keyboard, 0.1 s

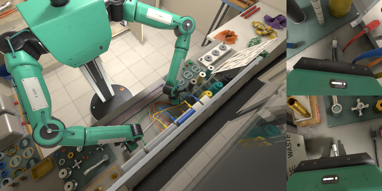R -122 880 73, -39 87 -31, -61 0 79, 24. L 272 904 398, 50 86 -4, -7 0 -100, 13. Base. Camera 923, 0 89 45, 100 0 0

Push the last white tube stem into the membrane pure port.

R> d4 f4 w1 q1 L> x12
